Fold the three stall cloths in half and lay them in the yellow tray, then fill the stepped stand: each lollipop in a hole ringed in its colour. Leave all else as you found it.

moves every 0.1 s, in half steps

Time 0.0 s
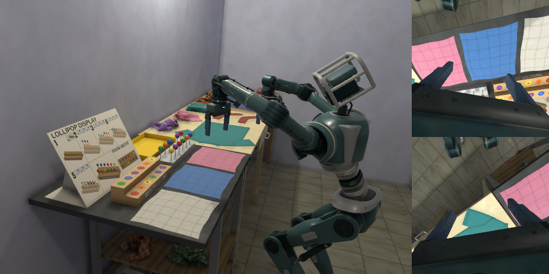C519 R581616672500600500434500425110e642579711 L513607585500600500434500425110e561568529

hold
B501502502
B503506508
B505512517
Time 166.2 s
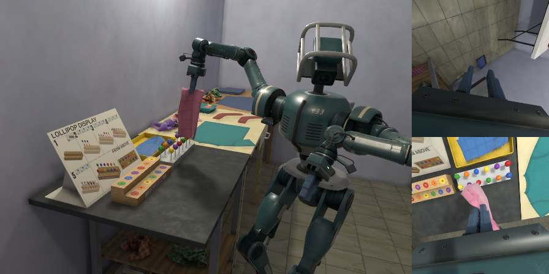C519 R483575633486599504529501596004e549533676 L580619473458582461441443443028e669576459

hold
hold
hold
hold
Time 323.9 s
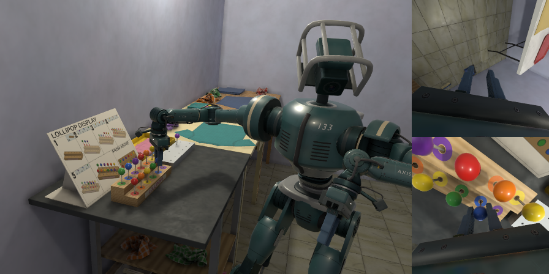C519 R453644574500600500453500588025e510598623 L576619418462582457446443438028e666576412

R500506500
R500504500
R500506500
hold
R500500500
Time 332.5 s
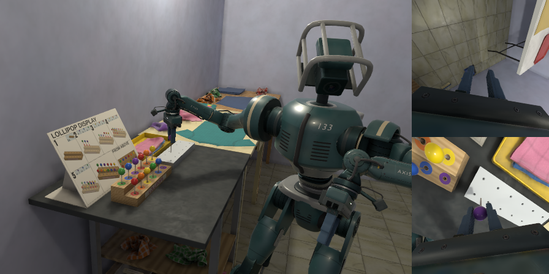C519 R462631612500600501453499588025e529607629 L576619418462582457446443438028e666576412

R489498424500498500500e470488493
R487498424e463488489
R484498425
R483506436
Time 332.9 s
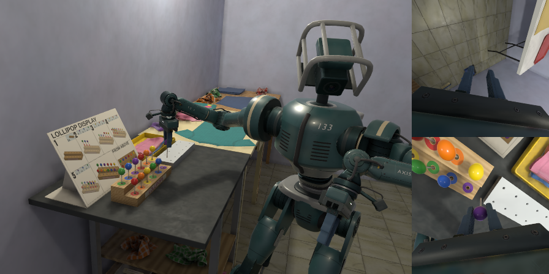C519 R460631595500600501452499588025e521604627 L576619418462582457446443438028e666576412

R485514448
R490520467
R493522483
R497514494
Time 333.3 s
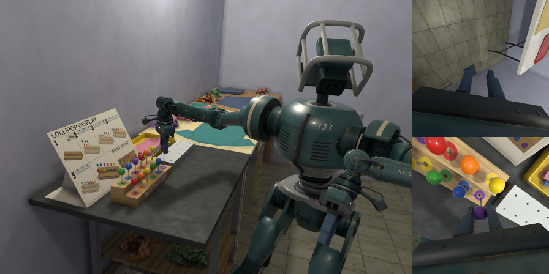C519 R457635587500600501452499588025e518603626 L576619418462582457446443438028e666576412

hold
hold
hold
R501502498498500499500
R499504497
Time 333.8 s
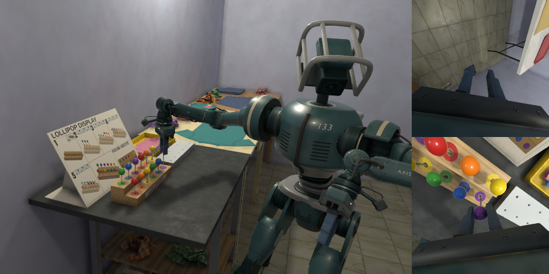C519 R457635587500600500452500588025e518603626 L576619418462582457446443438028e666576412

R499508497
R500510500
R500512500
R500512500
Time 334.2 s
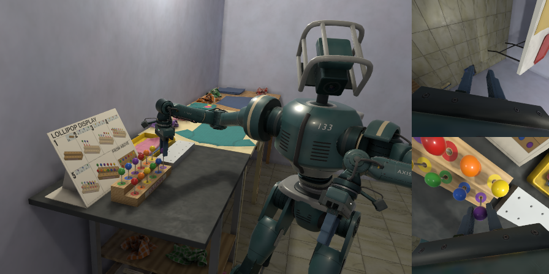C519 R457638587500600500452500588025e518604626 L576619418462582457446443438028e666576412

R500512500
R500512500
R500510500
R500510500
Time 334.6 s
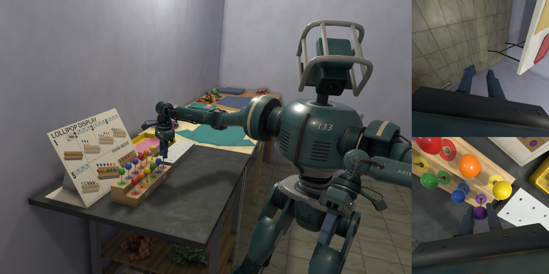C519 R457640587500600500452500588025e518604626 L576619418462582457446443438028e666576412

R500512500
R500512500
R500512500
R500510500
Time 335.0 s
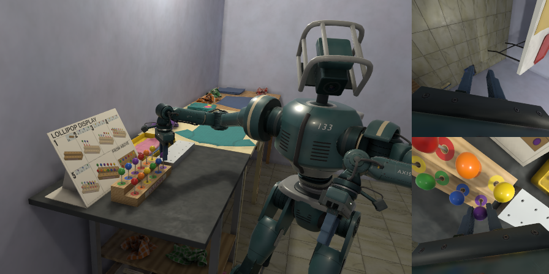C519 R457643587500600500452500588025e519605626 L576619418462582457446443438028e666576412

R500510500
R500510500
R500508500
R500506500
